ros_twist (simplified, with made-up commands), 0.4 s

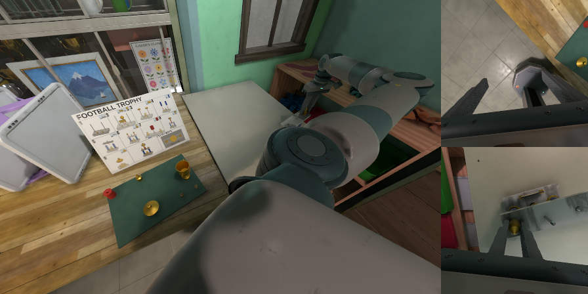R 100 -922 197, 0 0 -100, 64 77 0, 26. L 410 364 396, 0 0 -100, 37 -93 0, 128. Base. Head -55 50. Camera 96 -65 711, 37 -53 -76, -82 -57 0

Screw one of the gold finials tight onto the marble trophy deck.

right_twist: {linear: {x: 0.001, y: 0.000, z: 0.000}, angular: {x: 0.00, y: 0.00, z: 0.00}}
right_gripper: {position: 0.037}
left_twist: {linear: {x: 0.001, y: 0.000, z: 0.000}, angular: {x: 0.00, y: 0.00, z: 0.00}}
left_gripper: {position: 0.128}
cmd_vel: {linear: {x: 0.000, y: 0.000}, angular: {z: 0.000}}
head: {pan: 0.00, tilt: 0.00}
